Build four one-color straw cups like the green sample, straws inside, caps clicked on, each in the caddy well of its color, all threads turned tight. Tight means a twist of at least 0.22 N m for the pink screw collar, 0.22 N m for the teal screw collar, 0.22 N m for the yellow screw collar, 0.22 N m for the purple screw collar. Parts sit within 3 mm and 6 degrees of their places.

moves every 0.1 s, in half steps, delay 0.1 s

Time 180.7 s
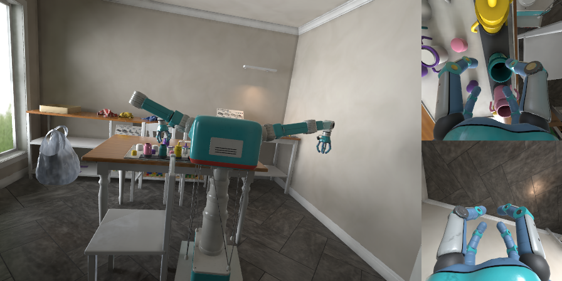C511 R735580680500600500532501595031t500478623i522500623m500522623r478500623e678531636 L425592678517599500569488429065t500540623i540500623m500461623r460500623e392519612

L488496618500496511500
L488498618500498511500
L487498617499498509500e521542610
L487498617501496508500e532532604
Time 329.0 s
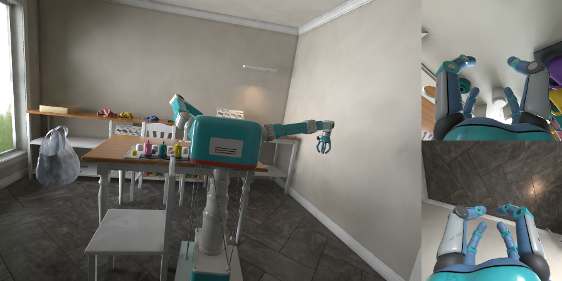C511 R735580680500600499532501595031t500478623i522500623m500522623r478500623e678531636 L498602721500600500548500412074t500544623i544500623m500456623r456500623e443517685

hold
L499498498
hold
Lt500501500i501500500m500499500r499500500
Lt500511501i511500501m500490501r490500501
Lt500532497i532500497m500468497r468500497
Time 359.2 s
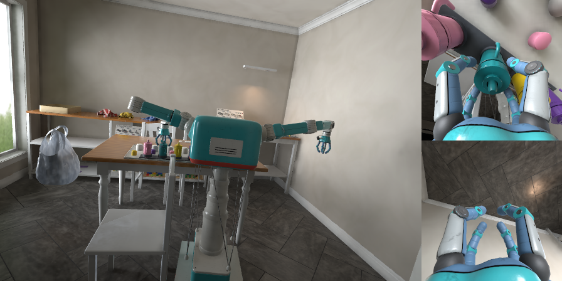C511 R735580680500600500532501595031t500478623i522500623m500522623r478500623e678531636 L425600671500600500493500600070t500542623i542500623m500458623r458500623e390526611

L500496500500394500500
L499498498499394498500e499504498
L501498497499394498500
L500496500500396500500
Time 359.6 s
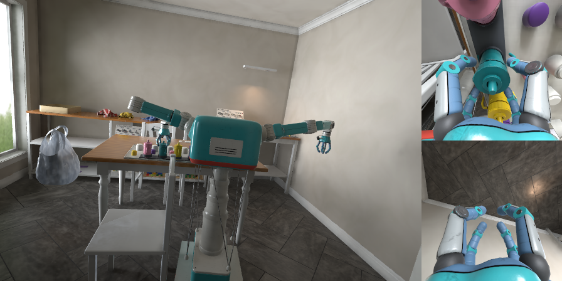C511 R735580680500600499532501595031t500478623i522500623m500522623r478500623e678531636 L425599671500600500423500564070t500542623i542500623m500458623r458500623e390526611

L500498500500398500500
L500498500500404500500
L499498498500420500500e497508499
L501496497500440500500
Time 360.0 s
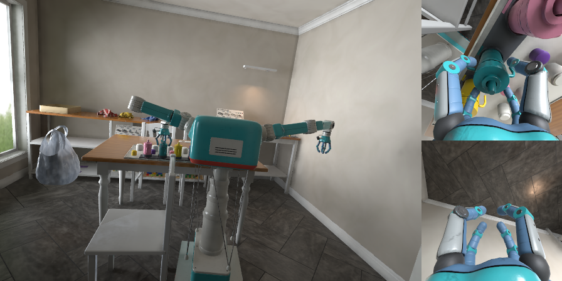C511 R735580680500600500532501595031t500478623i522500623m500522623r478500623e678531636 L425599671500600500401500489070t500542623i542500623m500458623r458500623e390526611

L500496500500466500500
hold
hold
Lt500496500i496500501m500504501r504500501
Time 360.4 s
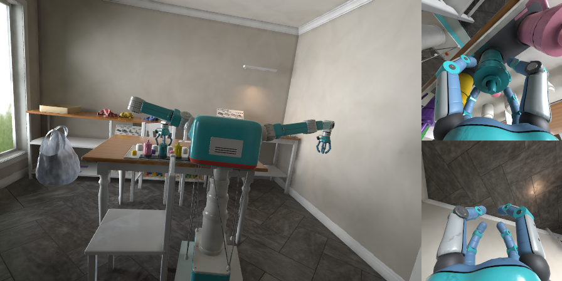C511 R735580680500600499532501595031t500478623i522500623m500522623r478500623e678531636 L425599671500600500403500475070t500542623i542500623m500458623r458500623e390526611

Lt500495500i495500501m500505501r505500501
Lt500495500i495500500r505500500
Lt500495500i495500500m500505500r505500500
Lt500495500i494500500m500505500r505500500
Lt500494500i495500500m500506500r505500500
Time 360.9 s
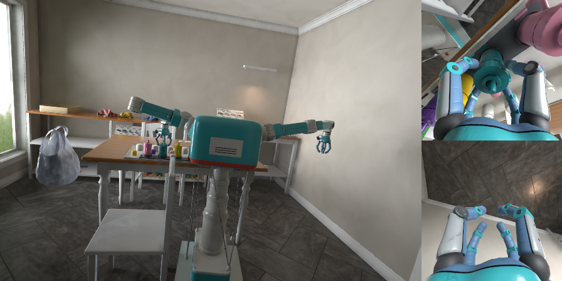C511 R735580680500600499532501595031t500478623i522500623m500522623r478500623e678531636 L425599671500600500403500475060t500537623i537500623m500463623r463500623e390526611

Lt500494500i495500500m500501500r505500500
Lt500493498i490500497m500511497r510500497
Lt500480492i471500488m500529488r528500489
Lt500469484i458500475m500544475r542500476
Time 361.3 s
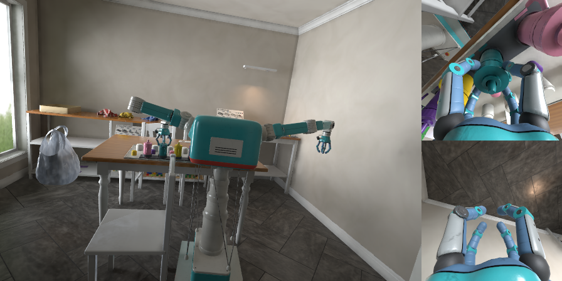C511 R735580680500600499532501595031t500478623i522500623m500522623r478500623e678531636 L425599671500600500403500475054t500533623i534500623m500465623r466500623e390526611

Lt500467482i455500472m500546471r544500472
Li456500473m500545472r544500473
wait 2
L501500497
L501504497500506500500
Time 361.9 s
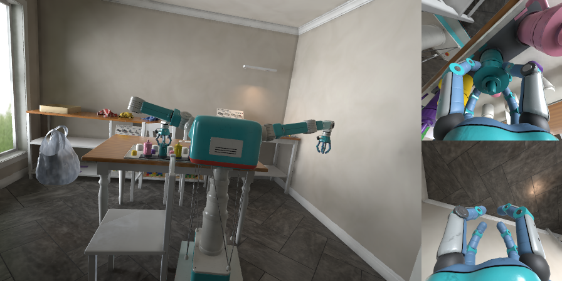C511 R735580680500600499532501595031t500478623i522500623m500522623r478500623e678531636 L425599671500600500403500475052t500532623i533500622m500466623r467500622e390526611

L500502500500530500500
L500502500500560500500
L499502498500586500500
L499502498500602500500
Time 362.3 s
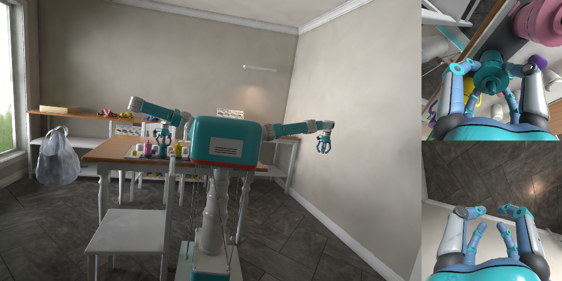C511 R735580680500600500532501595031t500478623i522500623m500522623r478500623e678531636 L425600671500600500400500498052t500532622i533500622m500466623r467500622e390526611

L499502498500606500500
L499502498500608500500
L501502497500608500500
L499502498501608502500e500504500
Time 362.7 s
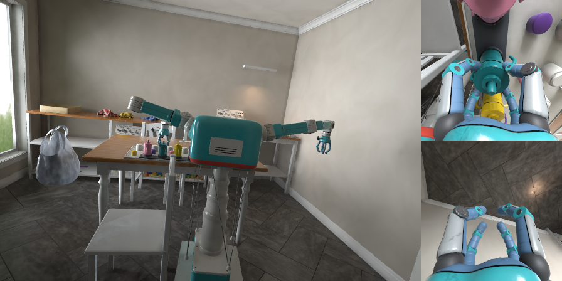C511 R735580680500600499532501595031t500478623i522500623m500522623r478500623e678531636 L425600671500600500427500569052t500532622i533500622m500466623r467500622e390526611

L499502498501610502500
L499502498500610500500
L499502498500608500500
L499502498501608502500
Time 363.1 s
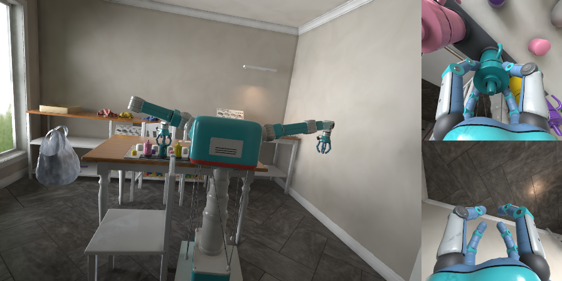C511 R735580680500600499532501595031t500478623i522500623m500522623r478500623e678531636 L425600671501600500510500599052t500532622i533500622m500466622r467500622e390526611

L499502498501608502500
L499504498501608502500e498506501
L497506499501608502500
L497508499500610500500
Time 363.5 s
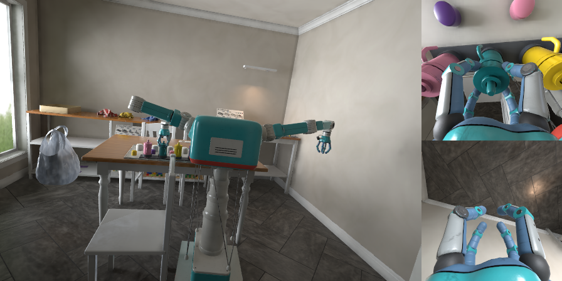C511 R735580680500600500532501595031t500478623i522500623m500522623r478500623e678531636 L425600671500600500573500569052t500532622i533500622m500466622r467500622e390526611

L497510499500610500500i457499474r543499474
L497514499501606502500i457499474r543499474
L497514499501598502500i457499474r543499474
L497514499500588500500
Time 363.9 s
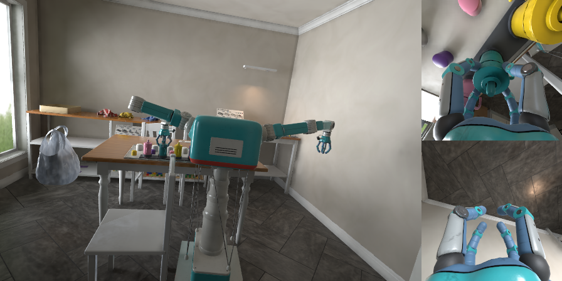C511 R735580680500600500532501595031t500478623i522500623m500522623r478500623e678531636 L426600671500600500600500495052t500532622i533500622m500466622r467500622e390525611

L497516499500580500500
L497516499500576500500
L497514499500574500500e499506503
L497514499500574500500e499508503
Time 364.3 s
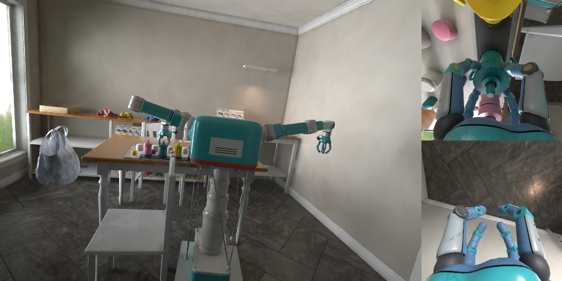C511 R735580680499600500532501595031t500478623i522500623m500522623r478500623e678531636 L426601671500600501578500437052t500532622i533500622m500466622r467500622e390525611

L497514499500574500500
L498514501500572500500
L498514501500564500500
L499514498500552500500
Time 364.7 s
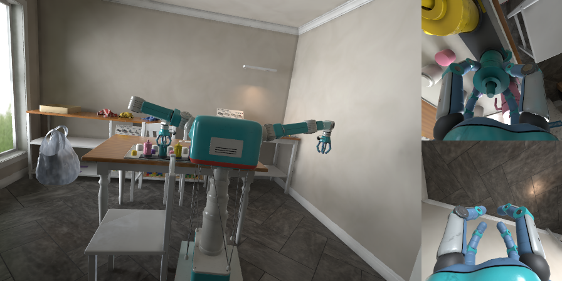C511 R735580680500600500532501595031t500478623i522500623m500522623r478500623e678531636 L425601671500600501535501406052t500532622i533500622m500466622r467500622e390526611

L499514498500532500500
hold
hold
Lt500475489i465500483m500536483r535500483
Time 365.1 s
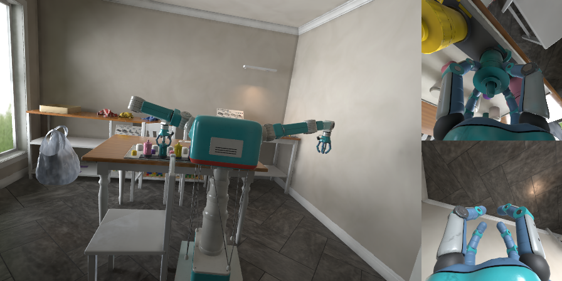C511 R735580680500600500532501595031t500478623i522500623m500522623r478500623e678531636 L425601671500600501512501401052t500532622i533500622m500466622r467500622e390526611

Lt500491498i487500497m500514497r513500497
Lt500501500i500500501m500499500r500500501
Lt500502500i502500500m500498500r499500500
Lt500503500i503500500m500497500r498500500
L499506498500504500500t500504500i503500500m500497500r497500500
Lt500509500i509500500m500491501r491500500
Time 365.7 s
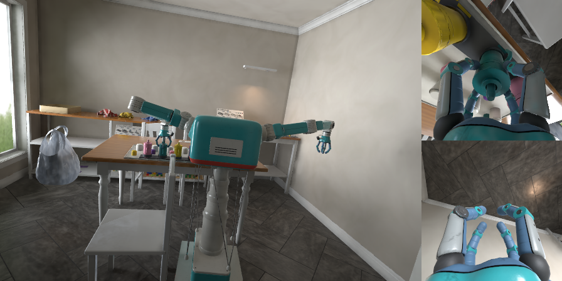C511 R735580680500600499532501595031t500478623i522500623m500522623r478500623e678531636 L425602671500600501511501401057t500535622i535500623m500464622r465500623e390526611

L499504498t500511501m500490501
Lt500511501m500490501
Lt500508501m500493501
Lt500502500
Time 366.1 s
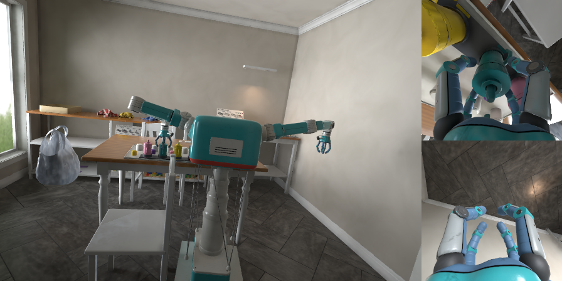C511 R735580680500600500532501595031t500478623i522500623m500522623r478500623e678531636 L425602671500600501510501401077t500545623i543500623m500455623r457500623e390526612

Lt500498500i498500500m500501500r503500500
Lt500490499i489500499m500513499r511500499
Lt500490499i487500499m500515498r513500499
Lt500496500i495500500m500505500r505500500
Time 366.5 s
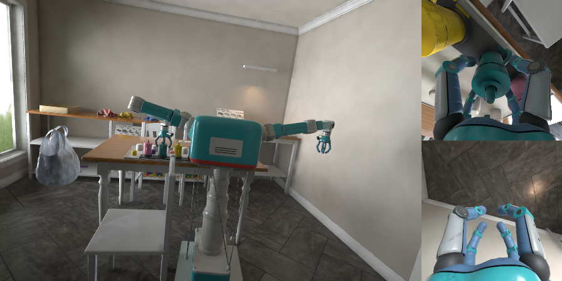C511 R735580680500600500532501595031t500478623i522500623m500522623r478500623e678531636 L425603671500600500510500401079t500546623i542500623m500453623r459500622e390526612

Lt500496500i497500500m500508499r503500500
Lt500505501i511500501m500494501r489500501
Lt500501500i508500501m500498500r492500501
L501486502500498500500t500495501i501500501m500503501r499500501
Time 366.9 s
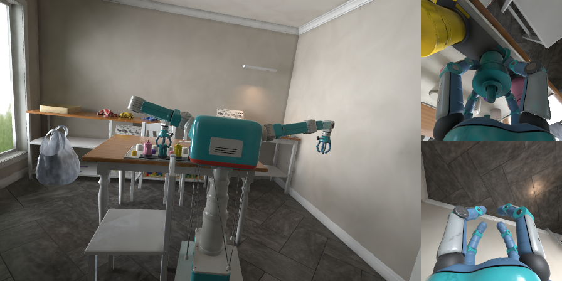C511 R735580680500600500532501595031t500478623i522500623m500522623r478500623e678531636 L425603671500600500510500401066t500541623i539500623m500461623r461500623e390526612

L502468506500494500500t500495500i499500500m500505500r500500501
L511454523500474500500t500495500i500500499r501500500
L523448547500450500500t500495499i493500499m500506499r507500499
L531460567499430498500t500484495i476500493m500522493r524500493
